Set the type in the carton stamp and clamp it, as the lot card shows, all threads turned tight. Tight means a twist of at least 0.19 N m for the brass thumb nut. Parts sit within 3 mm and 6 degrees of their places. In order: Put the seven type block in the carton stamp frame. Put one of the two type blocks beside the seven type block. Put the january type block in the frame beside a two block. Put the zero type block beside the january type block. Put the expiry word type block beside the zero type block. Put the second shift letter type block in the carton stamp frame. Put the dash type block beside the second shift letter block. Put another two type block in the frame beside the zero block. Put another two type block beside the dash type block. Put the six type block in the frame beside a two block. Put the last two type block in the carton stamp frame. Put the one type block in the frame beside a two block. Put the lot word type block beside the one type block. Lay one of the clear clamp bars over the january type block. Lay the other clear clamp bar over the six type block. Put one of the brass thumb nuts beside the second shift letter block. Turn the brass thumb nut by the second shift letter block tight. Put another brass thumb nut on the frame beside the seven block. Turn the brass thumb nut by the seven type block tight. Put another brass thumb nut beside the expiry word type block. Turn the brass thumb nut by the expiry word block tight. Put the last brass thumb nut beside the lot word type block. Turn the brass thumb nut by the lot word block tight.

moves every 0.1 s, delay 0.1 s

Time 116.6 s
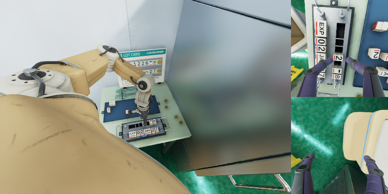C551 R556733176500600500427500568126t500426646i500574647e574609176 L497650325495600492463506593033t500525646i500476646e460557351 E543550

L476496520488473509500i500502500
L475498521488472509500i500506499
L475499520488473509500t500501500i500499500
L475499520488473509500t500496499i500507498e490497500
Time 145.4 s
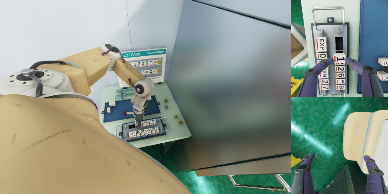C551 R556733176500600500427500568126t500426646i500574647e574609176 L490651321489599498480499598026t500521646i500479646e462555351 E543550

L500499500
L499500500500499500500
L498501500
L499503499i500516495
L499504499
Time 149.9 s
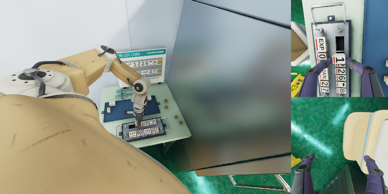C551 R556733176500600500427500568126t500426646i500574647e574609176 L490655321491599489480509598027t500521646i500478646e457557351 E543550

L500504499
L500504499
L499504499
L499504499
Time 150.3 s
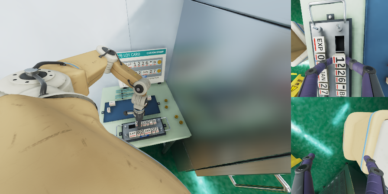C551 R556733176500600500427500568126t500426646i500574647e574609176 L490657321491599489480509598027t500521646i500478646e458559350 E543550

L499504499
L500498499i500518494
L500497499t500488496
hold
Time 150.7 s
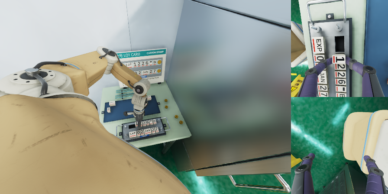C551 R556733176500600500427500568126t500426646i500574647e574609176 L490657321491599489480509598026t500521645i500478646e458559350 E543550

hold
hold
hold
L499493500
L499488500
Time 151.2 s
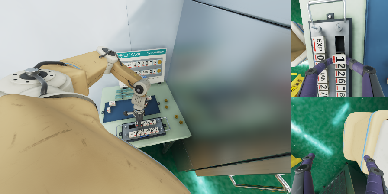C551 R556733176500600500427500568126t500426646i500574647e574609176 L490657321491599489480509598027t500521646i500478646e457559350 E543550

L500488499
L500491499
L500495499
hold
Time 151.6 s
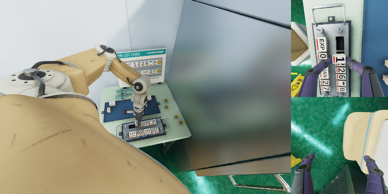C551 R556733176500600500427500568126t500426646i500574647e574609176 L490653321491599489480509598027t500521646i500478646e457556351 E543550

hold
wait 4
L500499499501500506500
L500498499501500510500
L501498499501500507500
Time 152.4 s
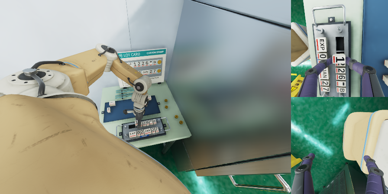C551 R556733176500600500427500568126t500426646i500574647e574609176 L490653321487599489480508598027t500521646i500478646e460557351 E543550

Le511496499
hold
Le504494501
hold
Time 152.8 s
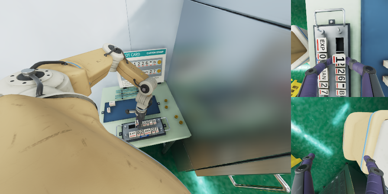C551 R555733176500600500427500568126t500426646i500574647e574609176 L490653321481598490479506598027t500521646i500478646e466555350 E543550

hold
hold
hold
hold
L499500500
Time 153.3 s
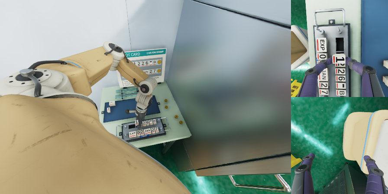C551 R556733176500600500427500568126t500426646i500574647e574609176 L490653321481598490480506598027t500521646i500478646e466554350 E543550

hold
hold
hold
L499499499500500501500
L499500500500499503500
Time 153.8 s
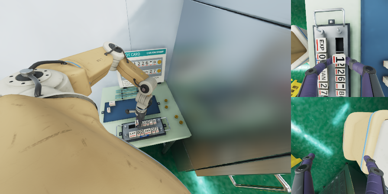C551 R556733176500600500427500568126t500426646i500574647e574609176 L490653321481598490479506598027t500521646i500478646e466555350 E543550

L499501500
L500503499500500501500
L499504499
L499504499
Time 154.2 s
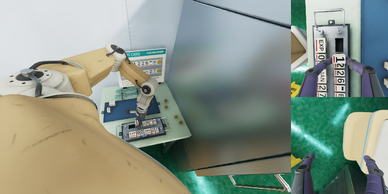C551 R555733176500600500427500568126t500426646i500574647e574609176 L489655321478597490479506598027t500521646i500478646e468555350 E543550

L500504499
L500504499
L499504499
L499504499
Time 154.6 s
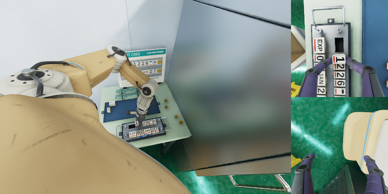C551 R556733176500600500427500568126t500426646i500574647e574609176 L489657321478597490479506598027t500521646i500478646e468557349 E543550

L500505500
L500505500
L499505499
L498505499
